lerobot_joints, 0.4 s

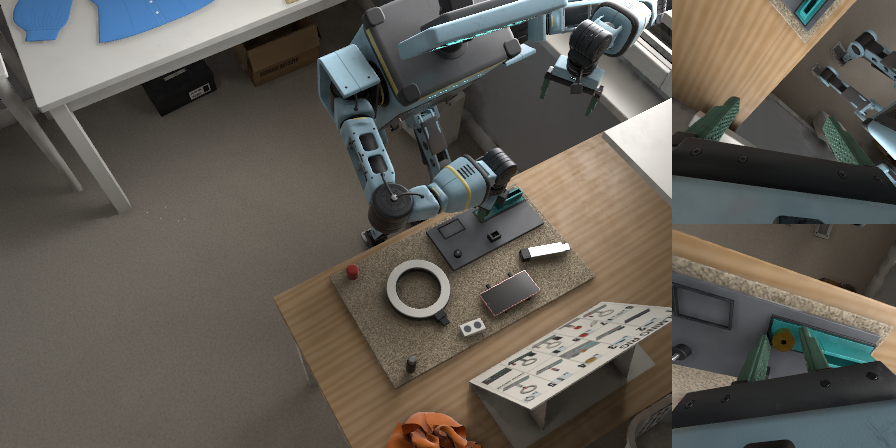R joints 114 17 -96 110 -98 85 -117, 408 -16 806, 0 0 -100, -50 87 0, 39. L joints 141 59 -78 132 -62 104 -162, 343 239 1040, 0 0 -100, -86 -50 0, 110. Torso joints 355. Base. Camera 1039 -736 2267, -47 20 -86, 47 88 -5
{"right_j1.pos": 114.1, "right_j2.pos": 17.2, "right_j3.pos": -95.6, "right_j4.pos": 109.9, "right_j5.pos": -98.4, "right_j6.pos": 85.4, "right_j7.pos": -116.7, "right_grip.pos": 35, "left_j1.pos": 141.4, "left_j2.pos": 58.9, "left_j3.pos": -78.0, "left_j4.pos": 132.3, "left_j5.pos": -61.6, "left_j6.pos": 103.8, "left_j7.pos": -161.8, "left_grip.pos": 100, "t1.pos": 354.5, "forward.pos": 0.0, "left.pos": 0.0, "turn_left.pos": 0.0}

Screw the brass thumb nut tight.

{"right_j1.pos": 114.9, "right_j2.pos": 17.1, "right_j3.pos": -96.5, "right_j4.pos": 110.0, "right_j5.pos": -98.0, "right_j6.pos": 84.6, "right_j7.pos": -141.2, "right_grip.pos": 0, "left_j1.pos": 141.4, "left_j2.pos": 59.0, "left_j3.pos": -78.0, "left_j4.pos": 132.3, "left_j5.pos": -61.6, "left_j6.pos": 103.8, "left_j7.pos": -161.8, "left_grip.pos": 100, "t1.pos": 354.5, "forward.pos": -0.1, "left.pos": 0.0, "turn_left.pos": 0.0}
